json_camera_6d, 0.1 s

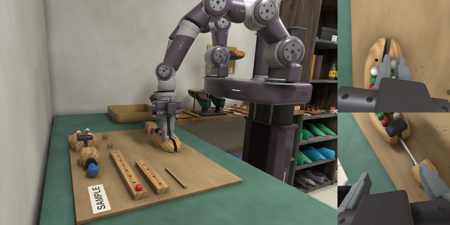R -15 19 990, 1 88 -48, -100 -2 -5, 94. L -4 80 780, 3 100 7, -91 5 -41, 15. Base. Camera 298, 3 -98 -19
{"right": {"position": [-0.015, 0.019, 0.990], "rotation": [0.053, -0.477, -0.877, -0.999, -0.015, -0.052], "gripper": 0.094}, "left": {"position": [-0.004, 0.080, 0.780], "rotation": [0.413, 0.053, -0.909, -0.910, 0.054, -0.411], "gripper": 0.015}, "base": [0.000, 0.000, 0.000]}

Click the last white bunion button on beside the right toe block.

{"right": {"position": [-0.015, 0.018, 0.990], "rotation": [0.053, -0.477, -0.877, -0.999, -0.015, -0.052], "gripper": 0.094}, "left": {"position": [-0.004, 0.090, 0.783], "rotation": [0.413, 0.054, -0.909, -0.910, 0.054, -0.411], "gripper": 0.000}, "base": [0.000, 0.000, 0.000]}
